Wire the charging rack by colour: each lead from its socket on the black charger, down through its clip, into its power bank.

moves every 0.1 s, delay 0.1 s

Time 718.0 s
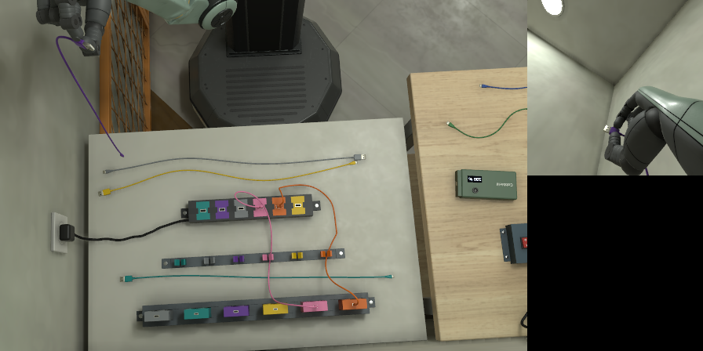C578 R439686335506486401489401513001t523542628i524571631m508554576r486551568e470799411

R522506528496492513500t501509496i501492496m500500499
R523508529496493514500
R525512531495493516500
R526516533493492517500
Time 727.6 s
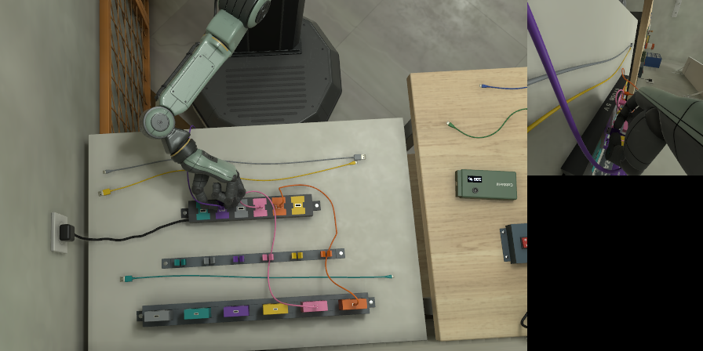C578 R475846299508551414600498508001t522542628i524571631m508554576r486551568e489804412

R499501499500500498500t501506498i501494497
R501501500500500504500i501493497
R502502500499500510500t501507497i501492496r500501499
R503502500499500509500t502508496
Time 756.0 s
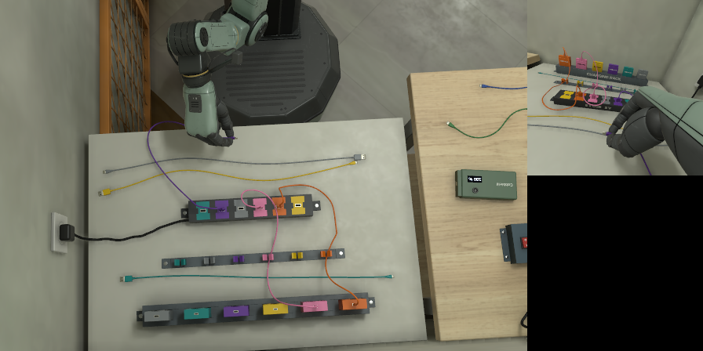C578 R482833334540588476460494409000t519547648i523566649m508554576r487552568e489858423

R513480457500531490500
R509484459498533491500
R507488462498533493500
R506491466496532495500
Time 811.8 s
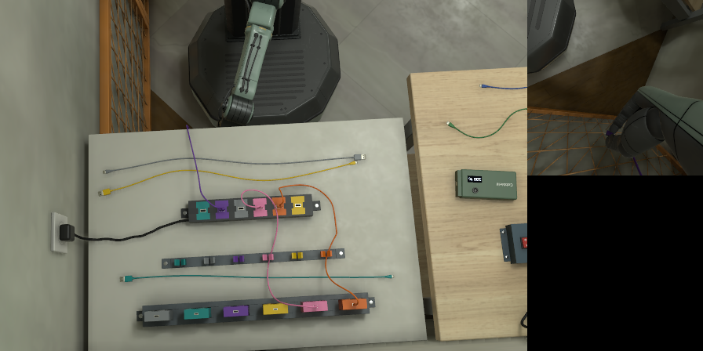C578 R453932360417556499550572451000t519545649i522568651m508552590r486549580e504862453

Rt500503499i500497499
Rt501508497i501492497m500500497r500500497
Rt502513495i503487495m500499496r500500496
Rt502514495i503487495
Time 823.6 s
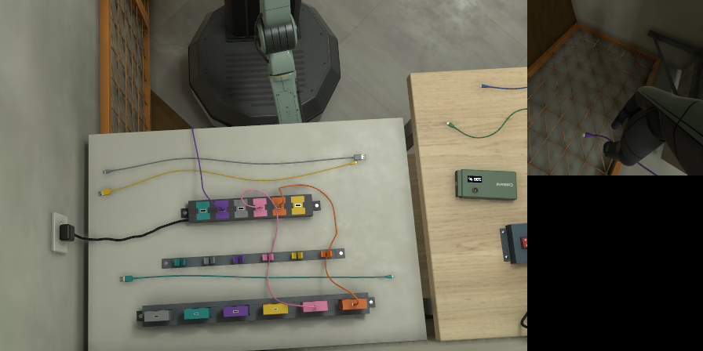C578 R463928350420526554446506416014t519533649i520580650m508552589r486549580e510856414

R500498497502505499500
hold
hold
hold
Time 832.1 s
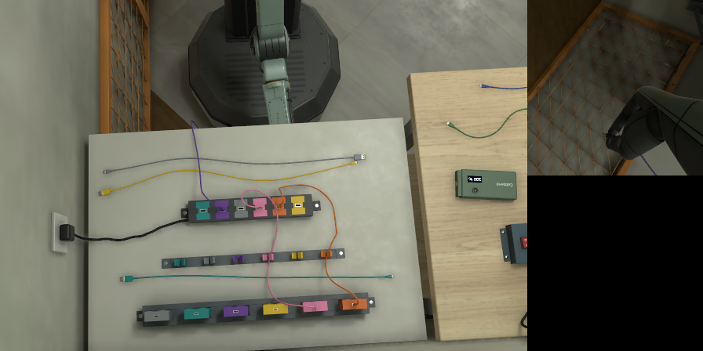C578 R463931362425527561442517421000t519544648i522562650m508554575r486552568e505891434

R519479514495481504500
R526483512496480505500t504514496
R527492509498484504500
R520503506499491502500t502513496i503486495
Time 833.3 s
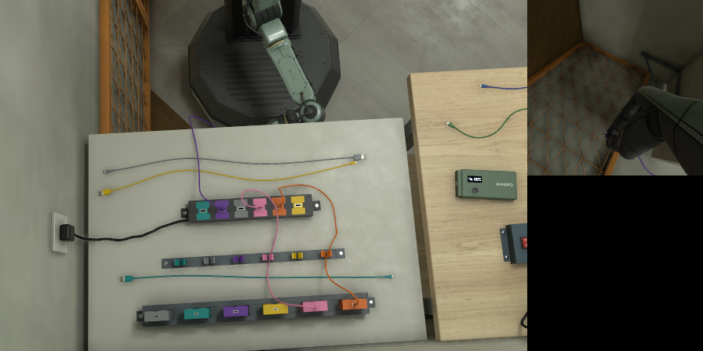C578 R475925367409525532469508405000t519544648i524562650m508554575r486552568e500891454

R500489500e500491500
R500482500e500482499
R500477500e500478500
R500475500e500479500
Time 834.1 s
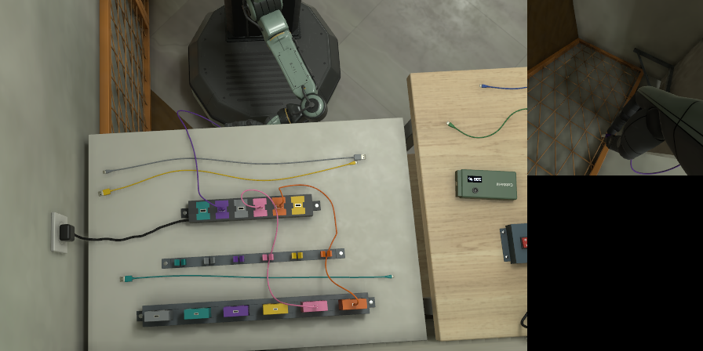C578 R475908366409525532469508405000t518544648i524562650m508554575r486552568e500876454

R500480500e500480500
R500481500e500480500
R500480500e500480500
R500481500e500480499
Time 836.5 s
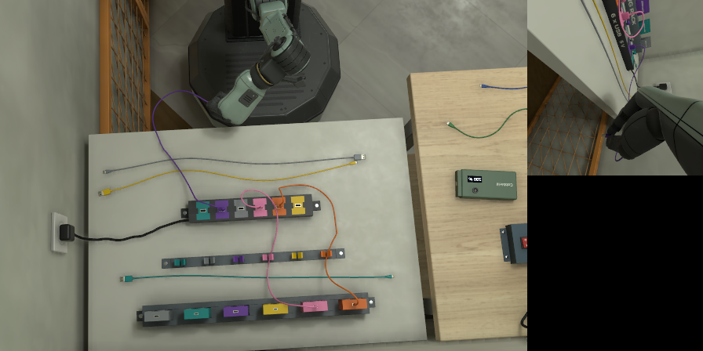C578 R473848358445582519465498406000t518544648i524562650m508554575r486552568e504861439

R502489456490491479500
R501493465491493478500
R500496473491494477500
R500496481491495476500
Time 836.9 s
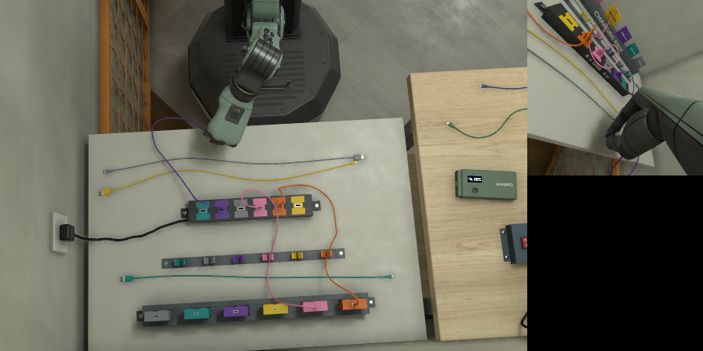C578 R474846343475597502474496403000t518544648i524562650m508554575r486552568e500859424

R501494488491497476500
R502492492491499475500
R503488496491501472500
R506484498490504471500
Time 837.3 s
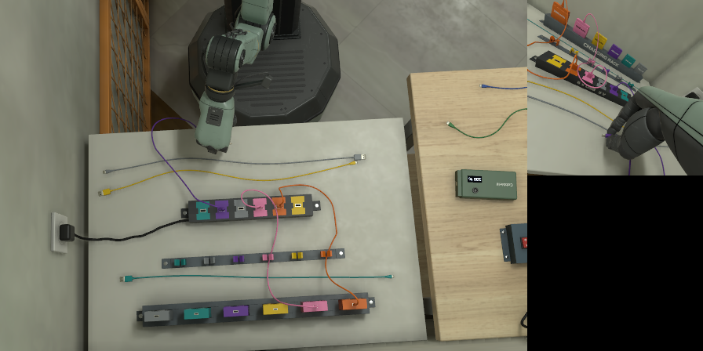C578 R477842339514598488472493404000t518544648i524562650m508554575r486552568e493858422

R509480494490508471500
R511477487491513472500
R511478475493520477500
R511480465495525483500
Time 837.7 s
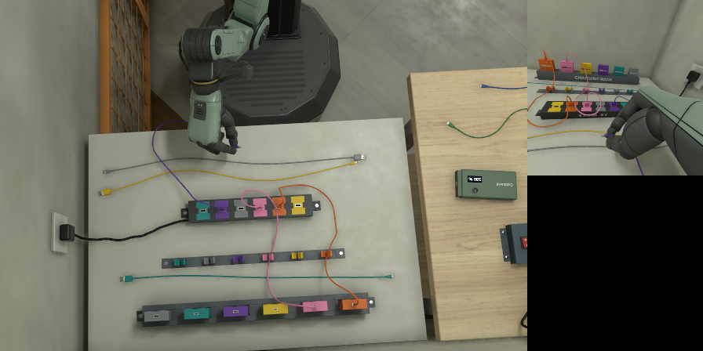C578 R482832332543586471452495412000t518544648i524562650m508554575r486552568e490857421

R510484462496527489500
R507487463497528494500
R505489467498528497500
R504489472498527499500
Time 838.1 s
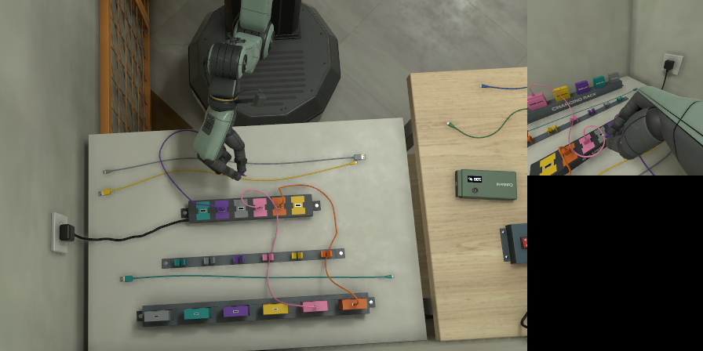C578 R485826315537579451420499439000t518544648i524562650m508554575r486552568e495855411

R503491476497527501500
R502494477497528501500
R501497477496529502500
R501504472496528502500
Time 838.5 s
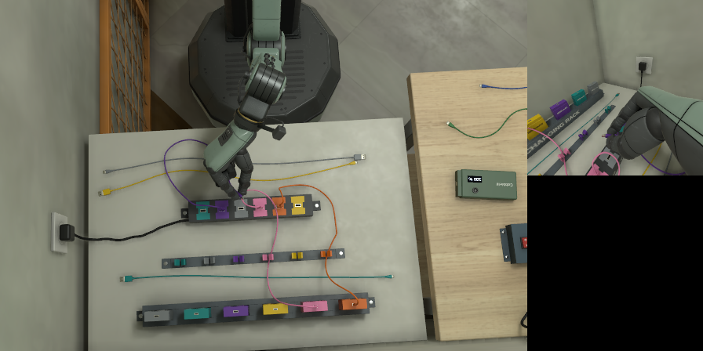C578 R485823302509576435402497483000t518544648i524562650m508554575r486552568e504851402

R502512466496525502500
R502522460497519502500
R502529456497513502500
R502531456498508501500
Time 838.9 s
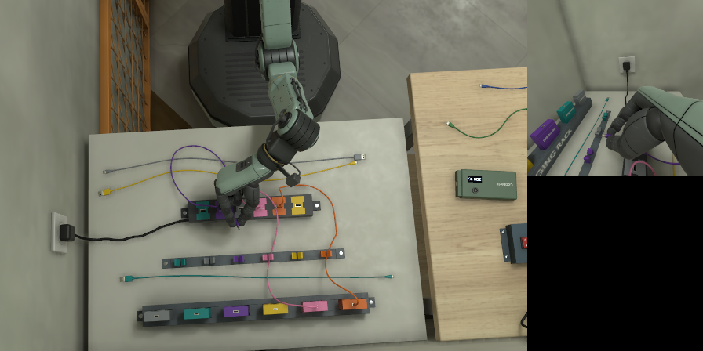C578 R485833284490572432401495509000t518544648i524562650m508554575r486552568e510846394

R502530458499503500500
R502525464
R502519472500500500500
R502512481
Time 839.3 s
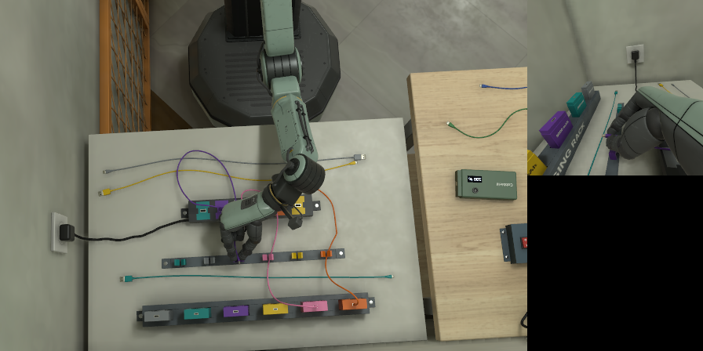C578 R485842270489572432401495511000t518544648i524562650m508554575r486552568e511841386

R501507489
R500503495
hold
hold
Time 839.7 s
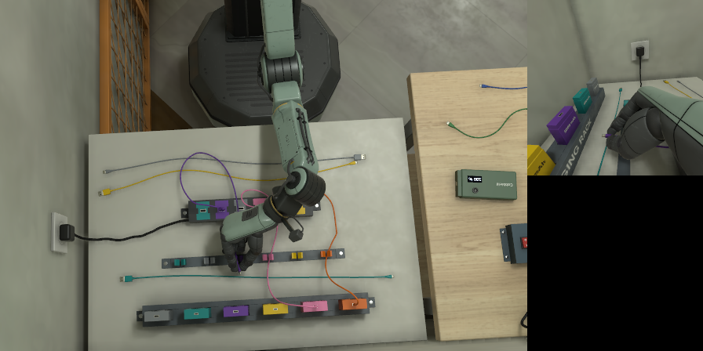C578 R485844267489572432401495511000t518544648i524562650m508554575r486552568e511840385

Rr500499501
Rr499499503
hold
Rr499499503
Rr499499503
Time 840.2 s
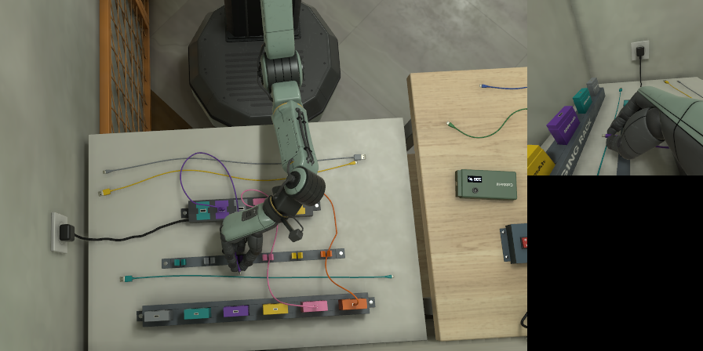C578 R485844267489572432401495511000t518544648i524562650m508554575r485550571e511840385

hold
Rr499500503
Rr499500503
Rr499500503
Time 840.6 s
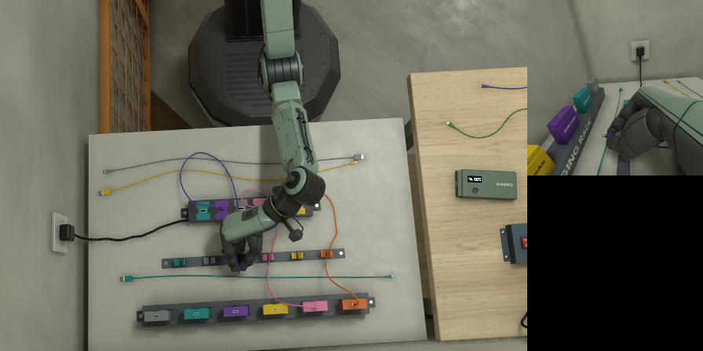C578 R485844267489572432401495511000t518544648i524562650m508554575r484550574e511840385

Rr500500503
Rr500500503
Rr500500503
Rr500500503
Rr501498499
Rr501500503
hold
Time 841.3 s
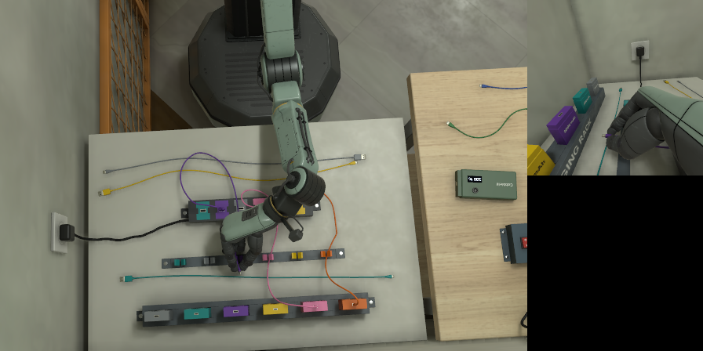C578 R485844267489572432401495511000t518544648i524562650m508554575r485548579e511840385

Rr500500503
Rr499500503
Rr499501503
Rr500501503
Rr500501503
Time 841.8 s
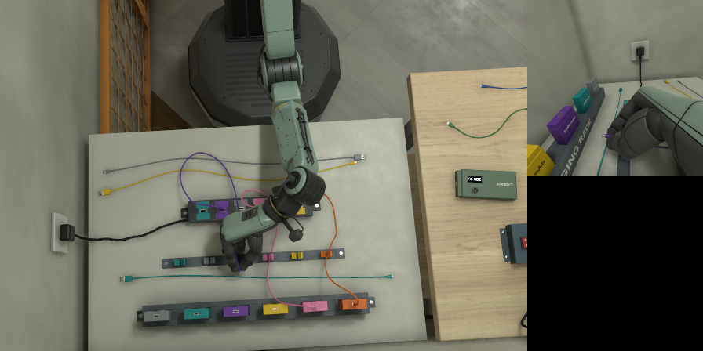C578 R485844267489572432401495511000t518544648i524562650m508554575r484549584e511840385

Rr500501503
Rr500501503
Rr500501503
Rr500501503
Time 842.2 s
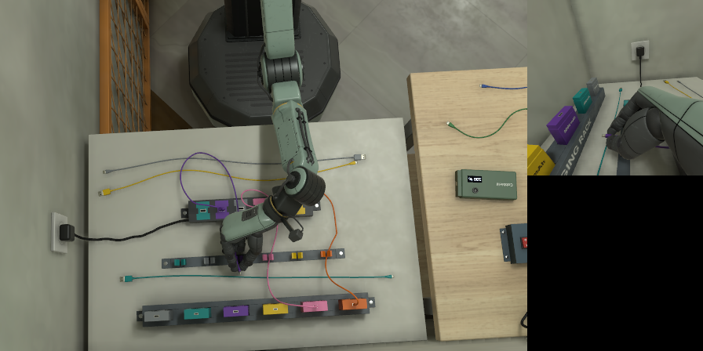C578 R485844267489572432401495511000t518544648i524562650m508554575r484551588e511840385

Rr500501504
Rr501497500
Rr501500502
Rr500501504
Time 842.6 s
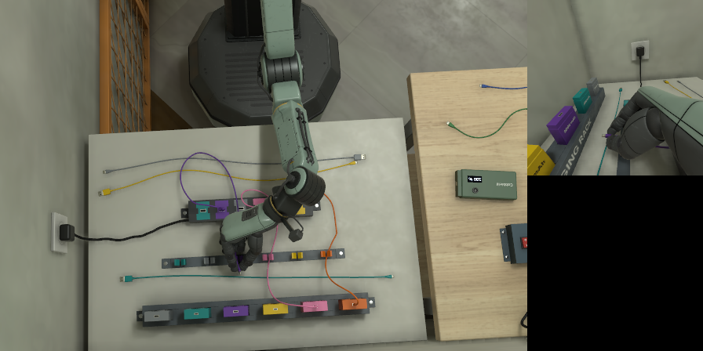C578 R485844267489572432401495511000t518544648i524562650m508554575r485550590e511840385

Rr500501504
Rr500501504
Rr500502504
hold
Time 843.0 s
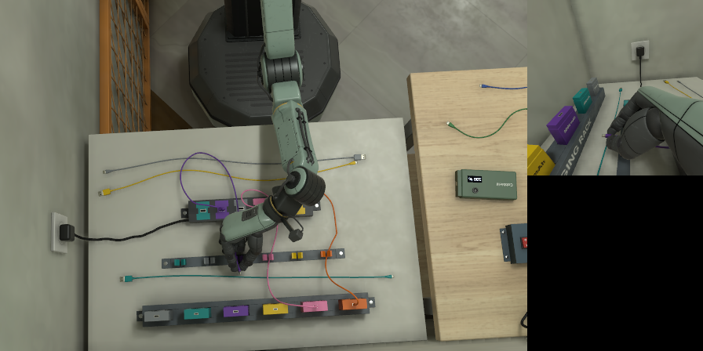C578 R485844267489572432401495511000t518544648i524562650m508554575r485552596e511840385

Rr500502504
Rr500502504
hold
hold
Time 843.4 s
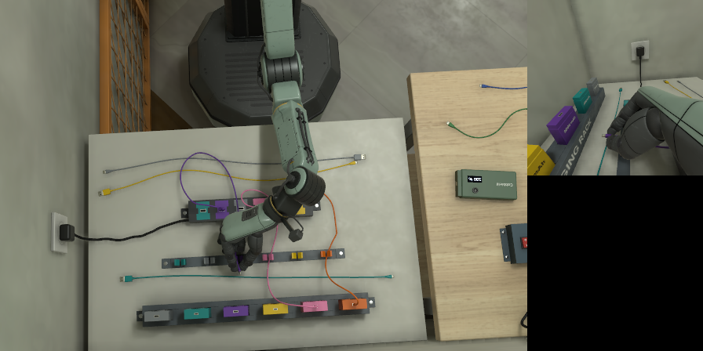C578 R485844267489572432401495511000t518544648i524562650m508554575r485554600e511840385

Rr501497500
hold
hold
Rr500498500
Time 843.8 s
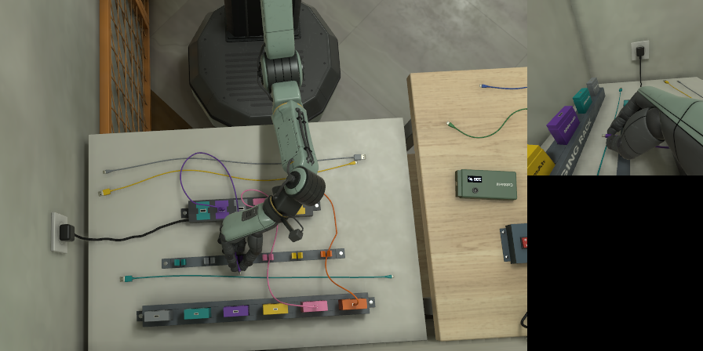C578 R485844267489572432401495511000t518544648i524562650m508554575r486551601e511840385

Rr500498501
hold
Rr500499501
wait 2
R501504499499504500500
R502508498498507500500
R503511497497509501500
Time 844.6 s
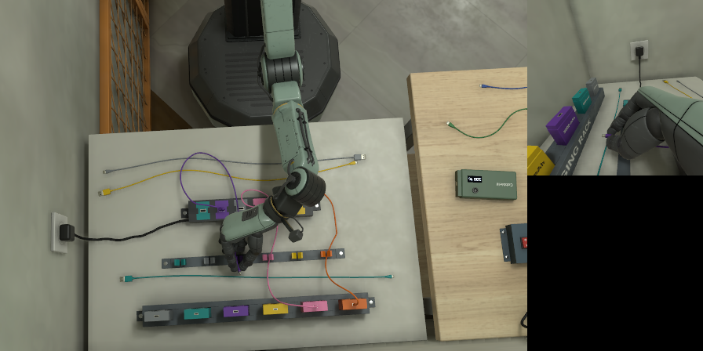C578 R485845267486571431401495515000t518544648i524562650m508554575r486549602e512839384

R503511496497509501500
R502510497499506500500
R500507498
R500506499500501500500
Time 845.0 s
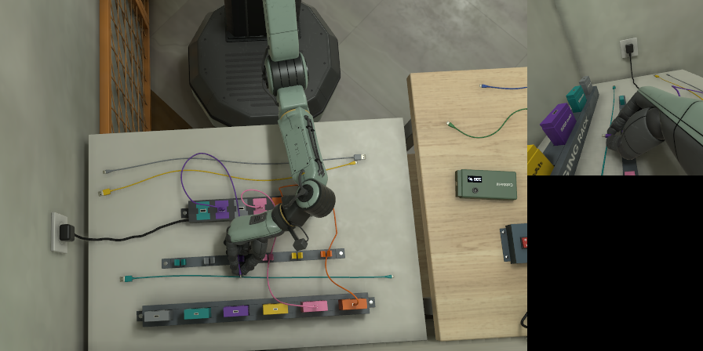C578 R486850265479569431403495525000t518544648i524562650m508554575r486549602e514837382

R500505499
R501504498
R501503498
R501502498
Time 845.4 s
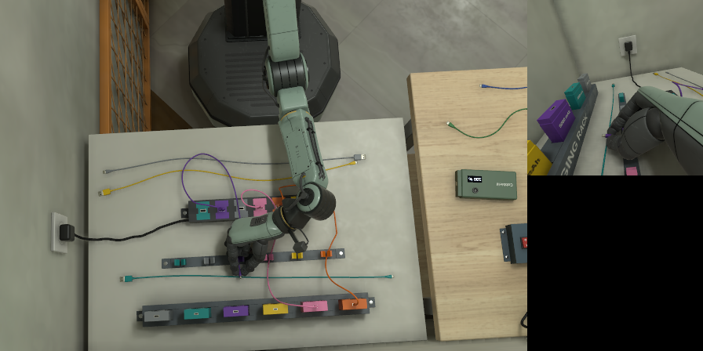C578 R486852264478569431403495526000t518544648i524562650m508554575r486549602e514836381

R501502499
hold
hold
R501501499501499500500
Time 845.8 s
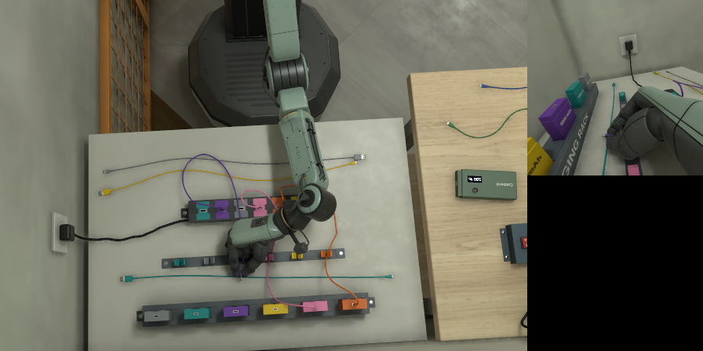C578 R486852264478569431403495526000t519544648i524562650m508554575r486549602e515836381

R502501499502499499500
R502501499502499499500
R502501499503499499500
R502500499505498499500
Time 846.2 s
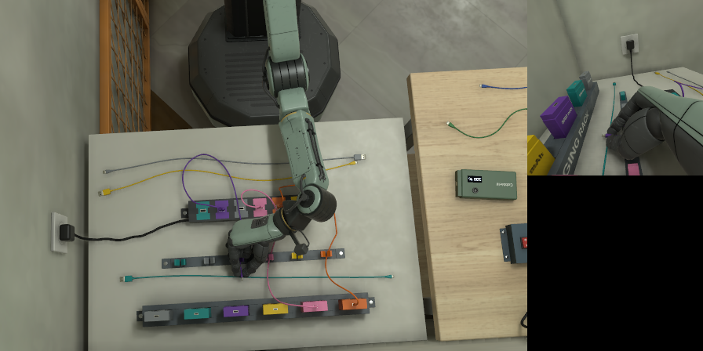C578 R487852264480571433403495524000t519545648i524562651m508554575r486549602e515835380

R503500498506497499500r500500502
R503499498508497499500
R502499498509497498500
R501499498508497498500r500500502
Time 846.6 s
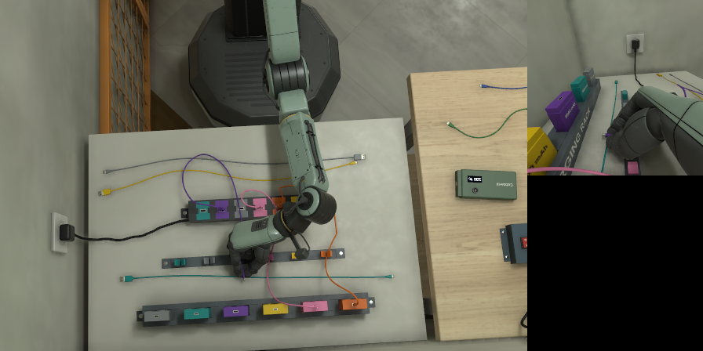C578 R489852263484579441402495519000t519545648i524562651m508554575r486549604e514832377

R501499498506497499500
hold
R501500499
hold
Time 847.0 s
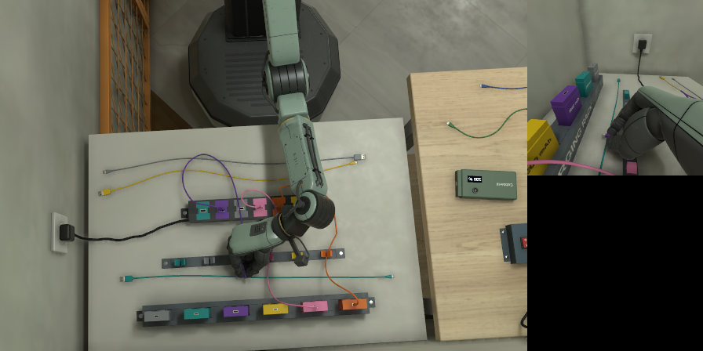C578 R489852263487582445401495516000t519545648i524562651m508554575r486549606e514831375

hold
R502500496501498500500
R504500492502496500500
R506499488502495499500t502510497r500499501
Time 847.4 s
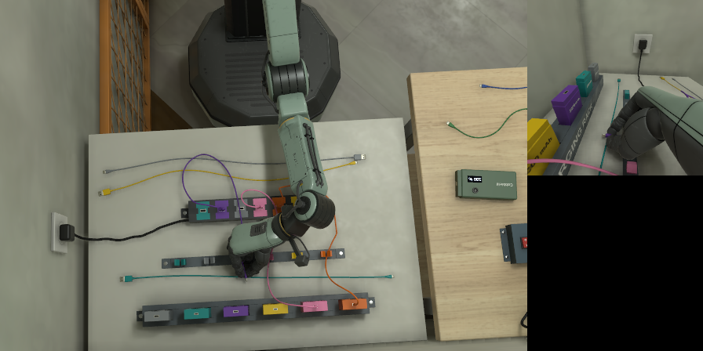C578 R490852263488584446401495513000t519545648i524563651m508554575r486550606e514831375

R509498484501494499500r501498500
R512495480501494500500
R515490476500493500500r500497500
R519482476498494500500r500497500
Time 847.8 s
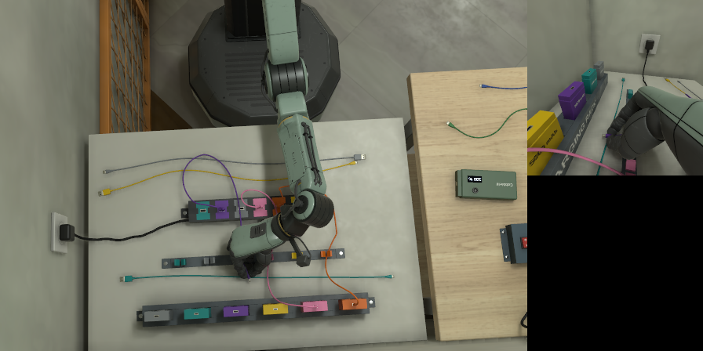C578 R491851263492585449400495508000t518544648i524562651m508554575r486554609e514830374

R499505496500501500500r500497500 B500500500
hold
Rr500498500
R496508502r500501503
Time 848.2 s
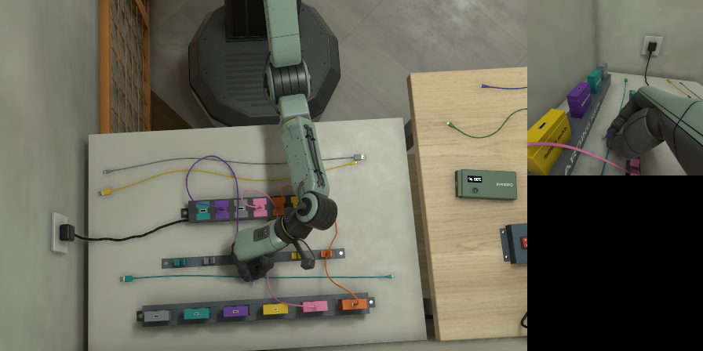C578 R493851261492586449400495507000t518544648i524562650m508554575r486548605e515829374

R496507500500500500500
Rr500503504
Rr500503504
hold
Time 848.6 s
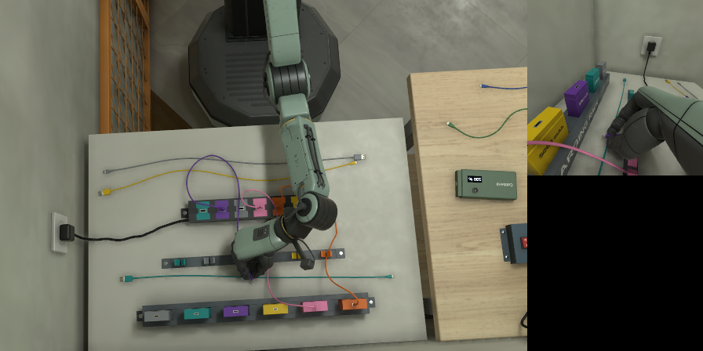C578 R492851262491586450400494508000t518544648i524562650m508554575r486547604e515829374

R498504498502499499500
R498503498506499499500
R498500496509500499500
R499498493512500499500
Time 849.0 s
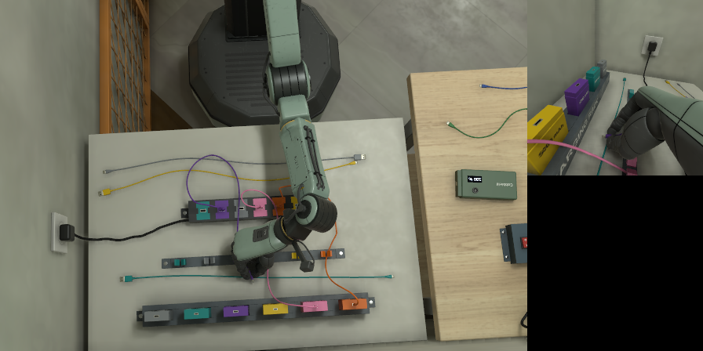C578 R492852262492589456400494508000t518544648i524562650m508554575r486547605e515825370

R501496491512498499500r500502503
R504493491510498499500r500501503
R508489491505497499500
R510487491499496499500r500500502
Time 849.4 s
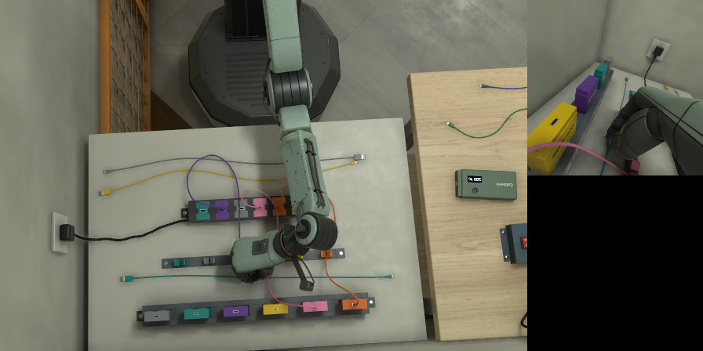C578 R494849258494595470400495504000t518544648i524562650m508554575r486550610e516813362

R510485496492497500500
R508480501486498500500r500499502
R506477504483499501500
R502470504486498504500
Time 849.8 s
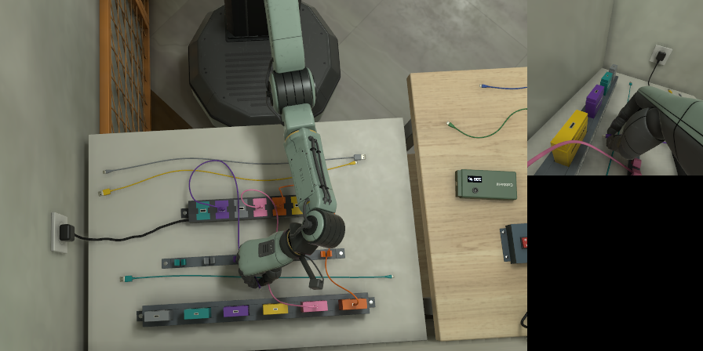C578 R498840257495589454400495502000t518544648i524562650m508554575r486549612e517821367

R498462502493495508500
R497454500502491513500
R500449499510489518500
R504449498513487521500
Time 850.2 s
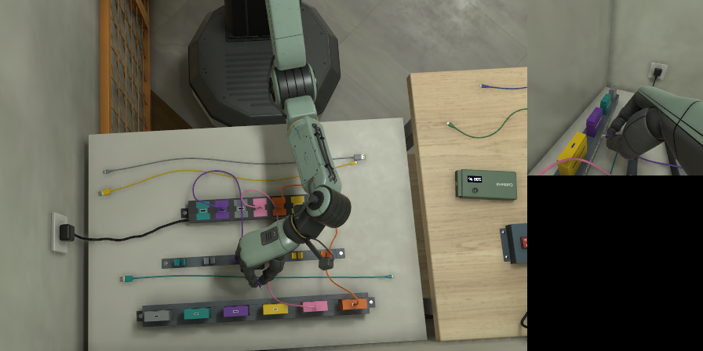C578 R497820258484587454403476489000t518544648i524562650m508554575r486549612e519819366

R507449497513486522500
R504449496512487523500
R501448494512488522500
R503449492512488521500
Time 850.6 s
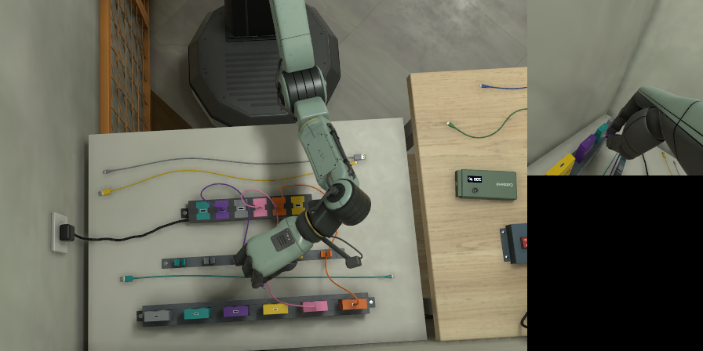C578 R497797256463586466421451463000t518544648i524562650m508554575r486549612e524810361

R504455489513487521500
R501472484514486522500
R494492479514486522500
R486518477514487522500
